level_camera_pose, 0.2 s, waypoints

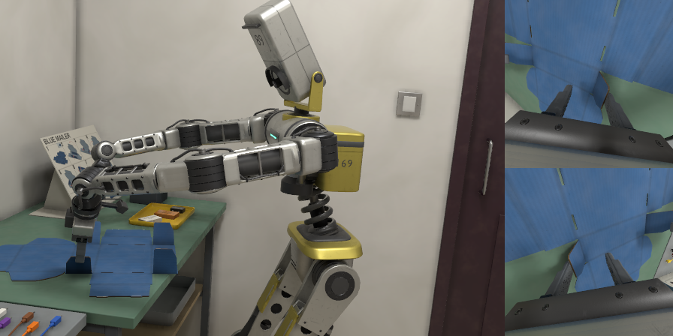R -436 503 1629, -4 91 -42, 15 -41 -90, 60. L -394 502 1382, -18 91 38, 15 41 -90, 60. Base. Camera 1376, 1 19 98, 100 -7 0
R391626657496591458515459410060 L401626595482591538515541410060 B500500500

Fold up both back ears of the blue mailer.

R392623651492587452515454413060 L400623602477587543514547413060
